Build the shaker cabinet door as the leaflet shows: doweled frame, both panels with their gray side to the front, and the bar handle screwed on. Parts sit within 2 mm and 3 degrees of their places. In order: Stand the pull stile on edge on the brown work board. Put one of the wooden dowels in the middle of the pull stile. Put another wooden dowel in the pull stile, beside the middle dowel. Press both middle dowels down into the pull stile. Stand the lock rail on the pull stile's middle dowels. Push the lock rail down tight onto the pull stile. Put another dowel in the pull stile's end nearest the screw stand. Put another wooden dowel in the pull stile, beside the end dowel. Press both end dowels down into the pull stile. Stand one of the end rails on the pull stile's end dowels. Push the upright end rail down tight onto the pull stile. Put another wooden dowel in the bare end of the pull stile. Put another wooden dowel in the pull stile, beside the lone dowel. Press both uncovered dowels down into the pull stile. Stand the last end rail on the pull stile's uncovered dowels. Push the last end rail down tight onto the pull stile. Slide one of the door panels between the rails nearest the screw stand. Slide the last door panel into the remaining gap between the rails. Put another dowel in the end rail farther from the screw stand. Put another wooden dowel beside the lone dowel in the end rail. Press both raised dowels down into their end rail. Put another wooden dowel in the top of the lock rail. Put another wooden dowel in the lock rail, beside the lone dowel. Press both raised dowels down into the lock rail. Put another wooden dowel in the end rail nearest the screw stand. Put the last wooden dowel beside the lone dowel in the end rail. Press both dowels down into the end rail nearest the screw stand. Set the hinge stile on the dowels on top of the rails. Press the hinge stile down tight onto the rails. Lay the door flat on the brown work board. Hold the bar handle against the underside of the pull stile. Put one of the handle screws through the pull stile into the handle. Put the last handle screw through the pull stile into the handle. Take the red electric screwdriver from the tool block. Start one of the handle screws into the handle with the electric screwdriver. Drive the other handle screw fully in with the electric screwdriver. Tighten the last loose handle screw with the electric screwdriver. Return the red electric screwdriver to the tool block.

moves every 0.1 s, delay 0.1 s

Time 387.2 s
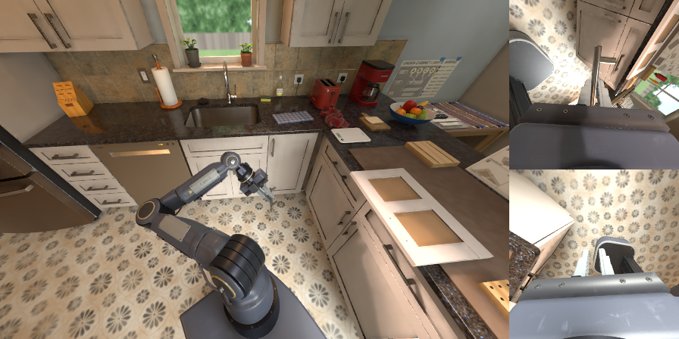C544 R636649190500600500435500424018e576542175 L518645356568569475573433516011e417628328 E555545

B511446573
B510446572
B510449568
B510450567
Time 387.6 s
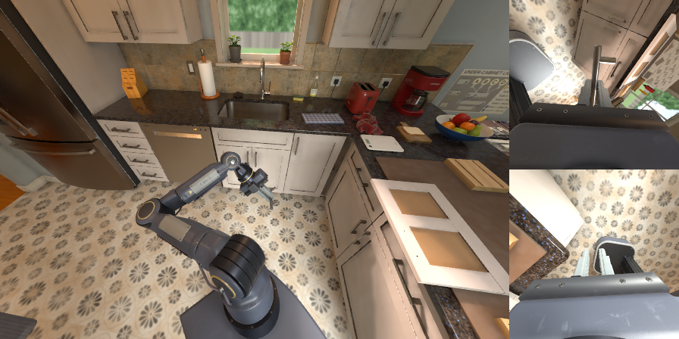C544 R636649190500600500435500424018e576542175 L518645356568569475573433516011e417628328 E555545

B509454562
B508456560
B508459556
B507461553
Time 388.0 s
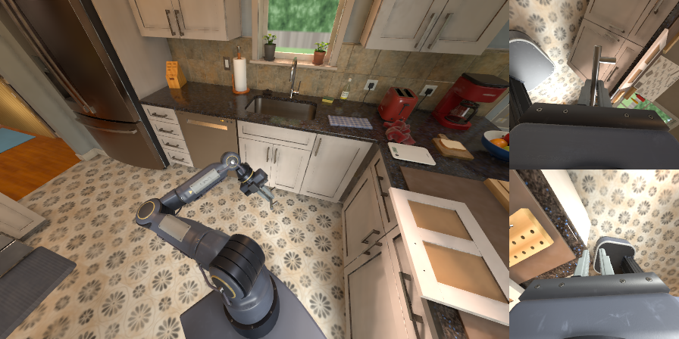C544 R636649190500600500435500424018e576542175 L518645356568569475573434516011e417628328 E555545

B506463549
B506465547
B506469542
B505472538
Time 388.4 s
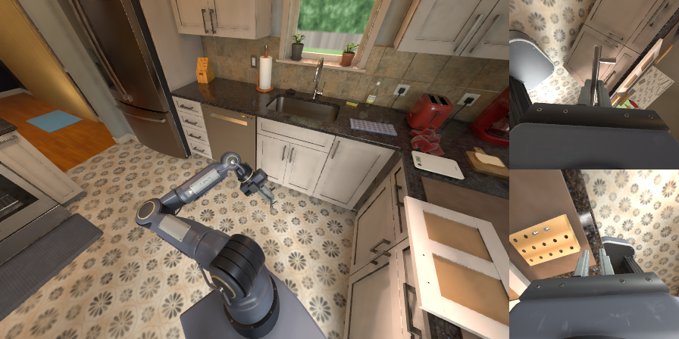C544 R636649190500600500435500424018e576542175 L518645356568569475573434516011e417628328 E555545

B504475534
B503477530
B503481525
B503484522
